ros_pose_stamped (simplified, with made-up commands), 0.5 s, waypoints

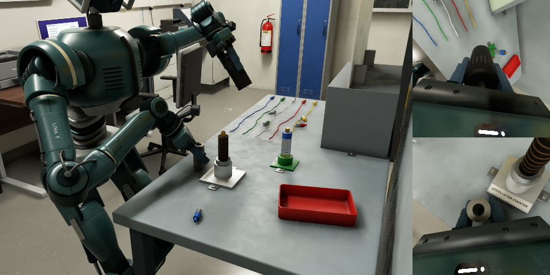R 387 -3 34, 48 43 -76, 66 -75 -1, 33. L 392 219 252, 57 -1 -82, 68 -56 48, 49. Base. Camera 845 -855 494, -43 82 -38, 89 46 -1
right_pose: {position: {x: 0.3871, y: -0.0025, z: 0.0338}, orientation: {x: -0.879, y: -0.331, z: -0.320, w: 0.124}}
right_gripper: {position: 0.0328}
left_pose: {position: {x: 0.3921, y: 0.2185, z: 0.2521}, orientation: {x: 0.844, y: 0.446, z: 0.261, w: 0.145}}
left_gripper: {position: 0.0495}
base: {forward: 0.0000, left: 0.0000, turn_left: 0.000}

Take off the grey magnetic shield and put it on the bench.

right_pose: {position: {x: 0.3875, y: -0.0026, z: 0.0311}, orientation: {x: -0.879, y: -0.331, z: -0.320, w: 0.124}}
right_gripper: {position: 0.0538}
left_pose: {position: {x: 0.3919, y: 0.2184, z: 0.2526}, orientation: {x: 0.844, y: 0.446, z: 0.261, w: 0.145}}
left_gripper: {position: 0.0358}
base: {forward: 0.0001, left: 0.0000, turn_left: 0.000}
